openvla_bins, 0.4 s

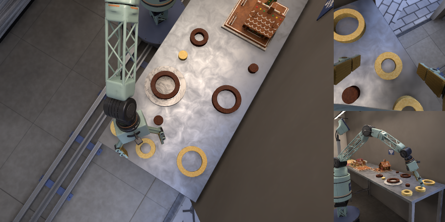R -107 174 1017, 16 55 82, -93 35 -6, 164. Base. Camera 1110, 1 -17 -99

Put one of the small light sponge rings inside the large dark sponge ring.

127 130 131 128 128 128 238 128 128 128
